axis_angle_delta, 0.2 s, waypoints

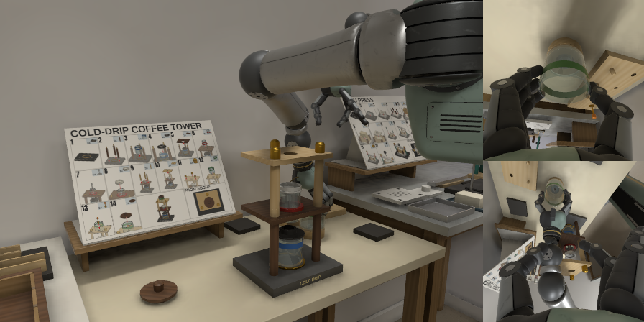R 427 -242 364, 0 38 -93, -100 0 0, 49, tips 0 -34 145, 23 101 131, 0 33 147, -23 102 129. L 457 -207 95, -7 -34 -94, 98 -20 0, 74, tips 0 47 145, 23 -39 147, 0 -44 147, -23 -39 147. Base. Camera -13 815 466, 58 -79 -20, -81 -59 -1

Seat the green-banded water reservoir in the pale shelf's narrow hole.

right position: -0.1 0.0 0.0; rotation: -0.96 -0.26 0.13 0.1; gripper: 4.9; thumb: 0.0 0.0 0.0; index: 0.0 0.2 -0.2; middle: 0.0 0.0 0.0; ring: 0.0 0.0 0.0
left position: 0.0 0.1 2.3; gripper: 5.8; thumb: 0.0 -1.9 -0.2; index: 0.0 1.1 -0.2; middle: 0.0 1.2 -0.1; ring: 0.0 1.1 -0.1
base: 0.0 0.0 0.0
